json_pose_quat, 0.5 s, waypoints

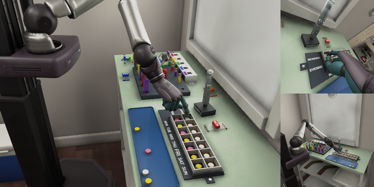R 546 -95 32, 0 0 -100, 85 -53 0, 0, tips 32 78 95, 29 109 122, 5 40 64, -10 38 59, -22 37 54. Base. Camera 494 -868 571, -7 86 -51, 100 8 -1
{"arm": {"position": [0.546, -0.095, 0.032], "rotation": [0.001, 0.874, 0.486, 0.001], "gripper": 0.000, "thumb": [0.032, 0.078, 0.095], "index": [0.029, 0.109, 0.122], "middle": [0.005, 0.040, 0.064], "ring": [-0.010, 0.038, 0.059], "little": [-0.022, 0.037, 0.054]}, "base": [0.000, 0.000, 0.000]}

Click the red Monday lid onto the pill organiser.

{"arm": {"position": [0.557, -0.123, 0.060], "rotation": [-0.001, 0.874, 0.485, 0.000]}}
